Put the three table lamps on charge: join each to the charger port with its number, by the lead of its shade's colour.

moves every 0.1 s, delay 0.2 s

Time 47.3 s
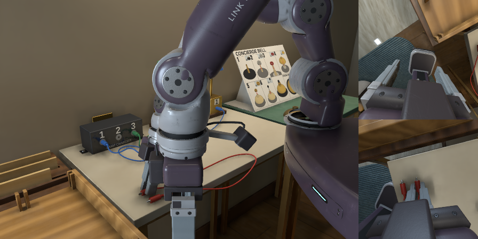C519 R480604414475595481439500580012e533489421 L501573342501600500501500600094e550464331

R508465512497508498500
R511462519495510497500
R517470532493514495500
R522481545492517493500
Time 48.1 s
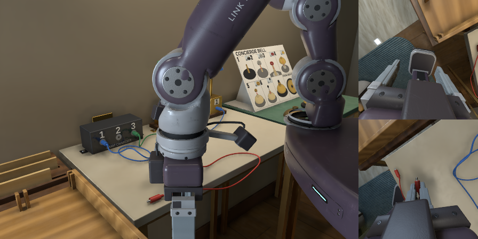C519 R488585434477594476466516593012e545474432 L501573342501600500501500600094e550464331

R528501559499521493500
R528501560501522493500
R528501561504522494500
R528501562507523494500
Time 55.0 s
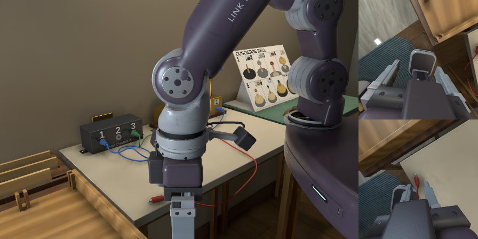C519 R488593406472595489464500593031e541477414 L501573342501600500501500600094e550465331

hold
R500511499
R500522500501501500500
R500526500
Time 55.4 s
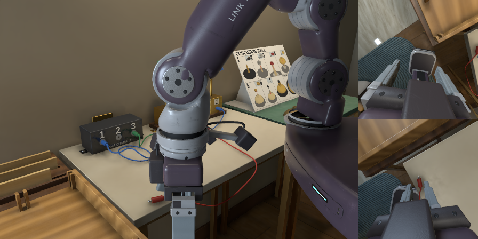C519 R487593405471595488462500593031e542478413 L501573342501600500501500600094e550465331

R501522499
R501513499500500501500
hold
hold
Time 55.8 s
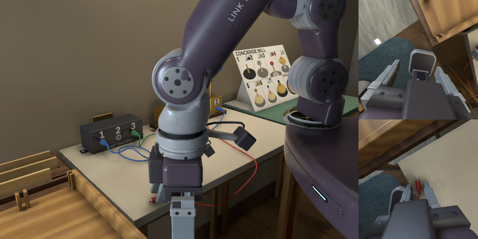C519 R487603405472595489463500593031e539486413 L501573342501600500501500600094e550465331

hold
R501501498500500500469
hold
hold
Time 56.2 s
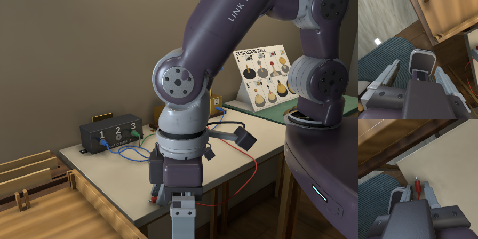C519 R487604405471595489463500593031e540488413 L501573342501600500501500600094e550465331

hold
R501499498
R500489500498501499500
R499476503496503498500
R498464506493504495500
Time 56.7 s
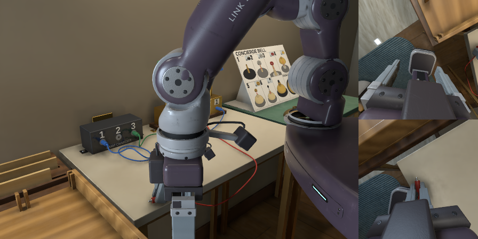C519 R487604405471595489463500593012e540487413 L501573342501600500501500600094e550465331

R496459509491506491500
R491463518489511487500
R486471530489517484500
R481483543492523482500
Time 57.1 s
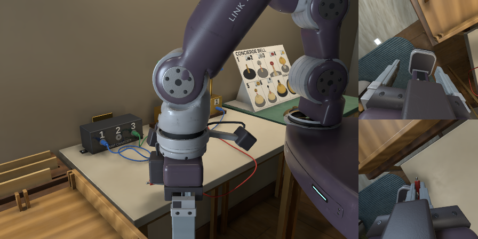C519 R486590408476595481469511594012e543478417 L501573342501600500501500600094e550465331

R477494552498527481500
R475501556506530485500
R474504558513532491500
R473508558518532498500
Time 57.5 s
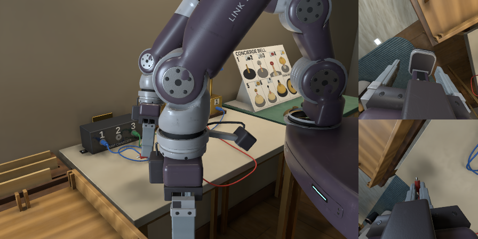C519 R478582425492596474503526597012e536478428 L501573342501600500501500600094e550465331

R473513558521532504500
R473520556521531509500
R474525552518528512500
R478524543513522511500
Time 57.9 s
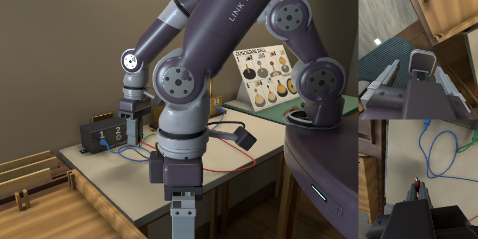C519 R466585449493600498546505588012e528484433 L501573342501600500501500600094e550465331

R483519536508516509500
R487512528505511507500
R490507521503507504500
R495503511
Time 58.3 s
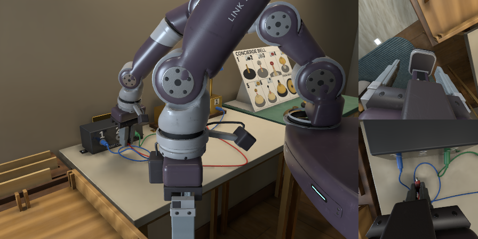C519 R457595468483596520572499569012e522494437 L501573343501600500501500600094e550465331

R500501503501501501500
hold
hold
hold
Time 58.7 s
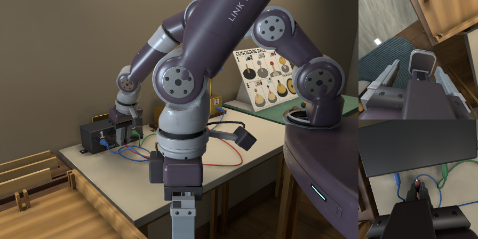C519 R453597474481595523576500565012e521498440 L501573342501600500501500600094e550465331

R502500504
R503500509
R502500509
R500499507
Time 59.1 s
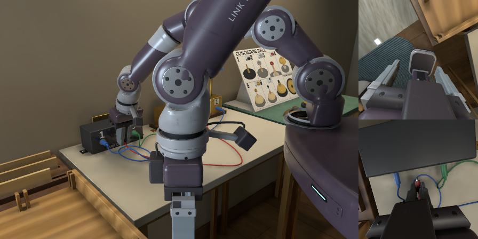C519 R453596475480595524576500565012e521498440 L501573342501600500501500600094e550465331

R498499505
R498499504
R497499504
R496498505
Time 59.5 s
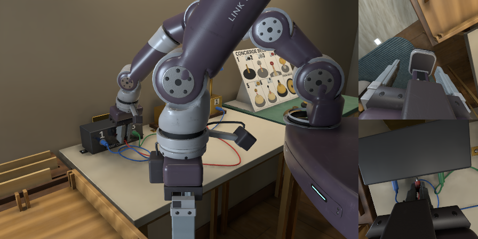C519 R453596479481595523576500565012e520499442 L501573342501600500501500600094e550465331

R493497508
R492496510
R493496509
hold
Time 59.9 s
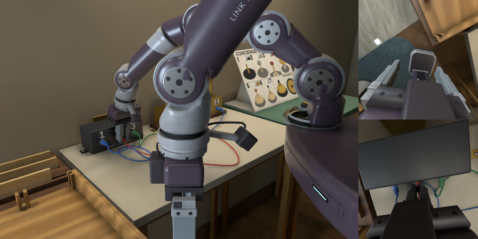C519 R451596480482596523577499564012e519501444 L501573342501600500501500600094e550465331

hold
hold
R498498501
R502499497
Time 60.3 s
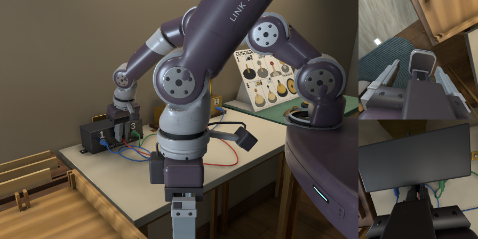C519 R451596481483596522576499565012e519502445 L501573342501600500501500600094e550465331

R502499496
R503499496
hold
hold
